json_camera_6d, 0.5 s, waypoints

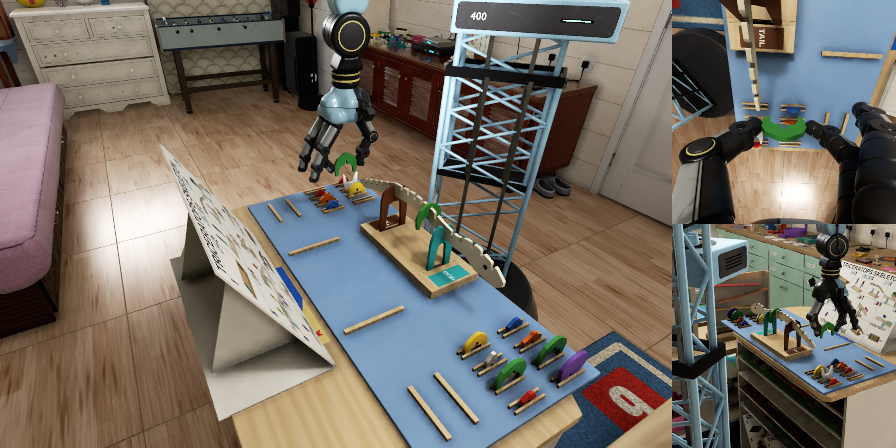R 22 -150 962, 1 84 55, -88 27 -39, 55, tips 0 -40 176, 30 96 176, 0 38 178, -30 97 175. Base. Camera 1348, -1 -83 -56
{"arm": {"position": [0.022, -0.150, 0.962], "rotation": [0.472, 0.481, -0.739, -0.882, 0.265, -0.391], "gripper": 0.055, "thumb": [0.000, -0.040, 0.176], "index": [0.030, 0.096, 0.176], "middle": [0.000, 0.038, 0.178], "ring": [-0.030, 0.097, 0.175]}, "base": [0.000, 0.000, 0.000]}

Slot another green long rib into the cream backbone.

{"arm": {"position": [0.095, -0.135, 0.862], "rotation": [0.472, 0.489, -0.733, -0.881, 0.272, -0.387], "gripper": 0.040, "thumb": [0.000, -0.032, 0.174], "index": [0.030, 0.095, 0.176], "middle": [0.000, 0.026, 0.175], "ring": [-0.030, 0.094, 0.177]}, "base": [0.000, 0.000, 0.000]}
